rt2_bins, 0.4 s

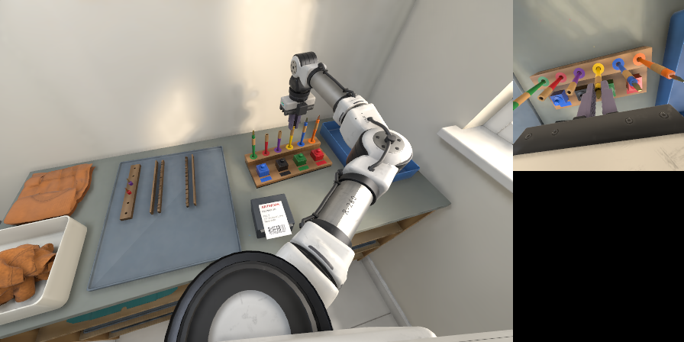R 846 -193 983, 1 -1 -100, 27 -96 1, 11. Base. Camera 244 -5 1464, 63 -5 -78, -7 -100 0

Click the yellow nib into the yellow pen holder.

0 128 128 137 128 128 128 255 128 128 128
